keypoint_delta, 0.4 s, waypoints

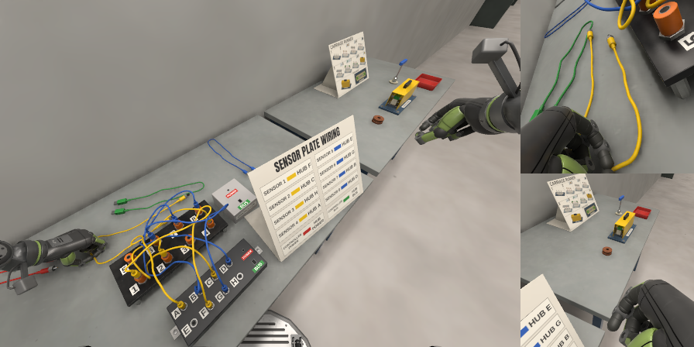R 356 277 367, -36 88 30, 64 0 77, 11, tips 18 29 107, 17 66 108, 7 44 74, -10 40 66, -21 39 59. L -503 623 219, 0 100 -1, -55 -1 -83, 0, tips 17 -36 106, 20 -50 107, 6 -44 71, -10 -40 63, -21 -39 57. Base. Head 0 48. Camera 619, 0 74 67, 100 0 0

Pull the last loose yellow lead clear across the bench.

R500500500497500497503500504t500500500i500500500m500500500r500500499l500500500 L501496501497500495502500503t501493497i500505497m500500495r500500495l500499496 B500500500 E500500
